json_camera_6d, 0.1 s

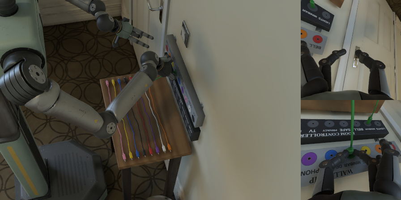R 102 -131 1711, 45 14 88, -44 -82 36, 7, tips 0 -13 144, 23 77 146, 0 11 146, -23 77 145. L -70 -330 1798, 54 3 84, -70 -53 48, 22, tips 0 20 145, 23 -102 129, 0 -20 147, -23 -102 129. Base. Camera 1551, 4 -58 -82
{"right": {"position": [0.102, -0.131, 1.711], "rotation": [-0.775, 0.553, 0.305, -0.443, -0.821, 0.360], "gripper": 0.007, "thumb": [0.000, -0.013, 0.144], "index": [0.023, 0.077, 0.146], "middle": [0.000, 0.011, 0.146], "ring": [-0.023, 0.077, 0.145]}, "left": {"position": [-0.070, -0.330, 1.798], "rotation": [-0.459, 0.849, 0.263, -0.702, -0.527, 0.478], "gripper": 0.022, "thumb": [0.000, 0.020, 0.145], "index": [0.023, -0.102, 0.129], "middle": [0.000, -0.020, 0.147], "ring": [-0.023, -0.102, 0.129]}, "base": [0.000, 0.000, 0.000]}

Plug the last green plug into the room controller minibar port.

{"right": {"position": [0.113, -0.133, 1.714], "rotation": [-0.776, 0.551, 0.307, -0.442, -0.822, 0.359], "gripper": 0.000, "thumb": [0.000, 0.010, 0.131], "index": [0.023, 0.078, 0.145], "middle": [0.000, -0.025, 0.123], "ring": [-0.023, 0.078, 0.145]}, "left": {"position": [-0.068, -0.329, 1.799], "rotation": [-0.460, 0.849, 0.262, -0.702, -0.528, 0.478], "gripper": 0.022, "thumb": [0.000, 0.020, 0.145], "index": [0.023, -0.103, 0.130], "middle": [0.000, -0.020, 0.146], "ring": [-0.023, -0.103, 0.129]}, "base": [0.000, 0.000, 0.000]}
